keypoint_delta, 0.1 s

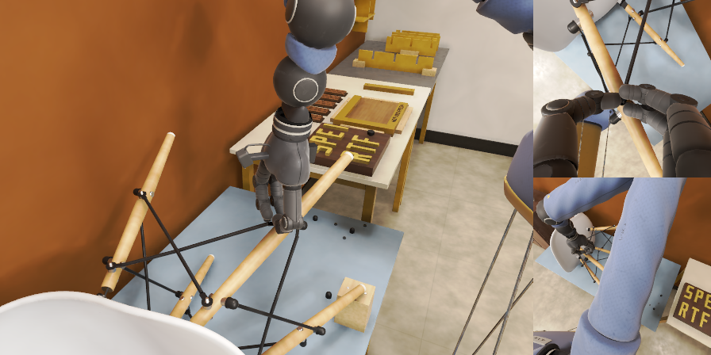R 15 452 604, -12 99 6, -32 -10 94, 0, tips 0 -13 159, 15 5 157, -15 12 161. Base. Camera 889, 0 51 86, 100 0 0

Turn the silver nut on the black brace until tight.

R494500497502501512519501514t500506496i500500500m500492496 B500500500
